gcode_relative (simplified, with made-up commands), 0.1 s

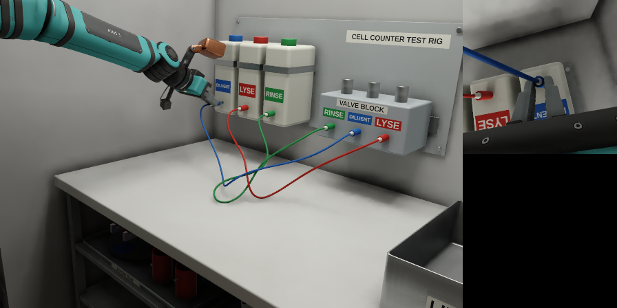R 813 323 179, 81 18 -55, -21 98 1, 14. Camera 167 -813 421, 51 81 -30, 85 -53 3

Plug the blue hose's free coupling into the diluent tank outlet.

G91 G1 X3.0 Y-0.1 Z-0.2 A3.3 B0.6 C0.0 S0.0
